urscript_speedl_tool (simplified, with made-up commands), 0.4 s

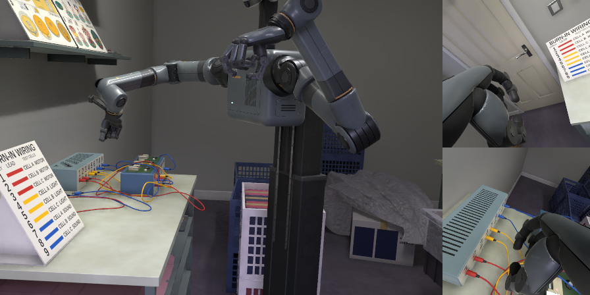R -458 285 1832, -33 94 -2, 11 7 99, 10, tips 17 27 107, 26 65 109, 6 43 75, -13 40 67. L 46 10 1079, -19 98 -7, 92 20 35, 10, tips 18 -28 107, 26 -65 109, 6 -44 75, -13 -40 67. Base. Camera 1307, 1 16 99, 100 -4 0

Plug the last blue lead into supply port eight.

right: speedl(in_tool([0.022, -0.181, 0.199, 0.09, -0.03, -0.26]), a=5)
right: rq_move(229)
right: set_thumb([0.000, 0.000, 0.000])
right: set_index([0.000, 0.000, 0.000])
right: set_middle([0.000, 0.000, 0.000])
right: set_ring([0.000, 0.000, 0.000])
left: speedl(in_tool([0.000, 0.000, 0.000, 0.00, 0.00, 0.00]), a=5)
left: rq_move(228)
left: set_thumb([0.000, 0.000, 0.000])
left: set_index([0.000, 0.000, 0.000])
left: set_middle([0.000, 0.000, 0.000])
left: set_ring([0.000, 0.000, 0.000])
set_base([0.000, 0.000, 0.000])
